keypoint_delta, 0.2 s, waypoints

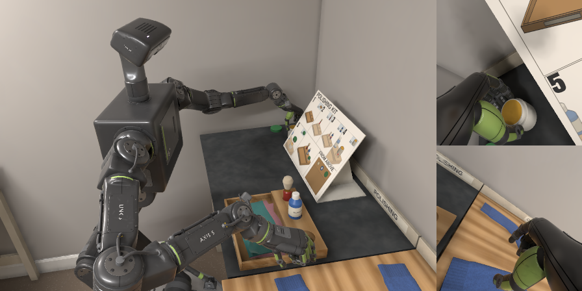R 156 736 647, 26 97 -2, 97 -26 -3, 41, tips 15 8 124, 15 85 125, 7 44 74, -10 40 66, -21 39 59. L 313 825 1536, 0 100 -1, -95 0 -32, 46, tips 15 -15 125, 21 -75 125, 4 -75 125, -13 -70 122, -28 -71 109. Base. Camera 880, -3 51 86, 100 7 0

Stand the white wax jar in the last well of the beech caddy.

R501500500495501501503499501t499500500i500500500m500500499r500500500l500500500 L501492500515501506483501495t501490499i500503500m500502500r500500500l500500500 B500500500
